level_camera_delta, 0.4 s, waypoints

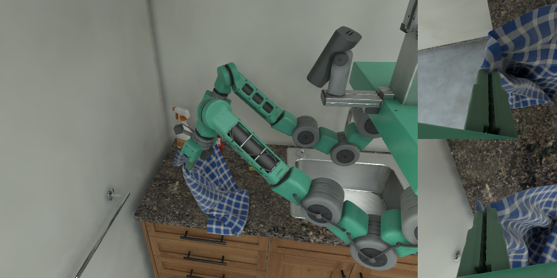R -37 600 1060, -38 92 11, 90 40 -17, 2. L -96 584 734, -39 91 15, 58 11 81, 2. Base. Camera 912, -3 54 84, 100 5 0

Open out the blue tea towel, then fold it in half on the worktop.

R480433546507500516498 L471444521496528521498 B500500500
